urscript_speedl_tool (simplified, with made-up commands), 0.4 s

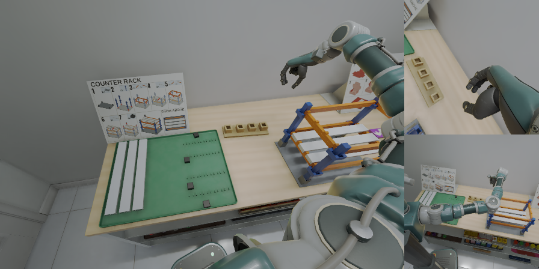R 366 386 584, 6 100 -2, -58 5 82, 25, tips 15 26 124, 23 67 125, 7 67 125, -10 40 66, -22 39 60. Base. Head -26 51. Camera 1532, 0 78 63, 100 0 0

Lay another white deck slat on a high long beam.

speedl(in_tool([0.051, 0.027, 0.017, 0.00, 0.00, -0.09]), a=5)
rq_move(132)
set_thumb([0.000, -0.028, 0.000])
set_index([0.000, 0.031, 0.000])
set_middle([0.000, 0.029, 0.000])
set_ring([0.000, 0.000, 0.000])
set_little([0.000, 0.000, 0.000])
set_base([0.000, 0.000, 0.000])
set_head([0.00, 0.00])
